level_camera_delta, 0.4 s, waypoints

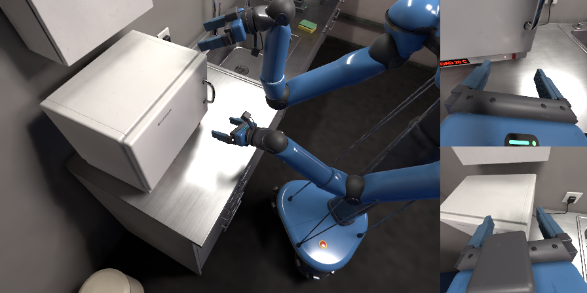R -29 434 697, -91 40 11, 12 0 99, 94. L 39 737 587, -72 40 57, 66 12 74, 94. Camera 853, 3 83 56, 100 -3 0

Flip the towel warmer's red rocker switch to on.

done
